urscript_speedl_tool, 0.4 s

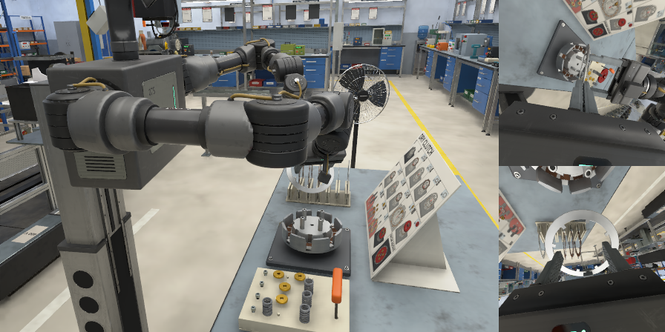R 165 370 942, -11 70 71, -99 0 -15, 74. L 156 333 1002, 10 71 -70, 10 -71 -70, 1. Base. Camera 575, -1 36 93, 100 2 0

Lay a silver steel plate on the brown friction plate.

speedl(in_tool([0.000, 0.000, 0.015, 0.01, 0.00, 0.02]), a=5) # right
rq_move(43) # right
speedl(in_tool([0.000, 0.000, 0.000, 0.00, 0.00, 0.00]), a=5) # left
rq_move(255) # left
set_base([0.000, 0.000, 0.000])
